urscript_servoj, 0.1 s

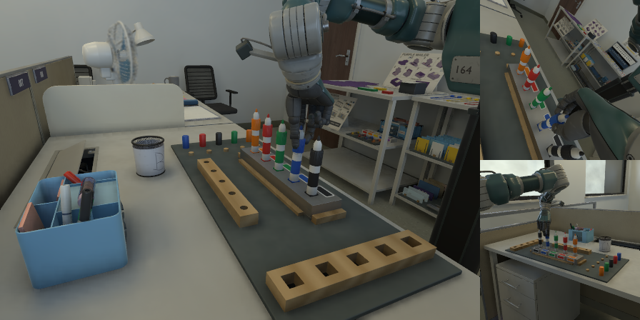R joints 101 15 -116 76 -61 106 21, 505 -70 134, 1 0 -100, -82 -57 0, 16, tips 14 33 126, 22 64 124, 3 64 123, -10 40 66, -21 39 59. Torso joints 621. Base. Camera 840 393 304, -38 -85 -36, -92 40 3
servoj([1.7672, 0.2636, -2.0172, 1.3217, -1.0629, 1.8498, 0.3601])
rq_move(213)
set_thumb([0.014, 0.033, 0.126])
set_index([0.022, 0.064, 0.124])
set_middle([0.003, 0.064, 0.123])
set_ring([-0.010, 0.040, 0.066])
set_little([-0.021, 0.039, 0.059])
set_torso([0.621])
set_base([0.000, 0.000, 0.0000])

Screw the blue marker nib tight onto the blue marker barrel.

servoj([1.7488, 0.3345, -2.0144, 1.2594, -0.8619, 1.7524, 0.7075])
rq_move(252)
set_thumb([0.015, 0.048, 0.121])
set_index([0.022, 0.057, 0.122])
set_middle([0.004, 0.056, 0.119])
set_ring([-0.010, 0.040, 0.065])
set_base([0.000, 0.000, 0.0001])
